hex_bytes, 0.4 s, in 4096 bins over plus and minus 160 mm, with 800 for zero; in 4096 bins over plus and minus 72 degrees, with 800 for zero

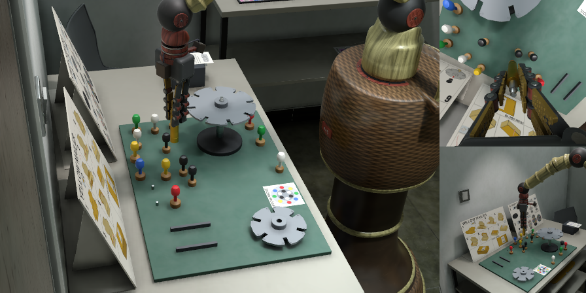R -75 941 1396, 0 100 -1, 73 0 -68, 21. Base. Camera 1146, 3 60 80, 100 -4 0

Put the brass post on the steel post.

C4D7FA60D8038084D5E43800800800
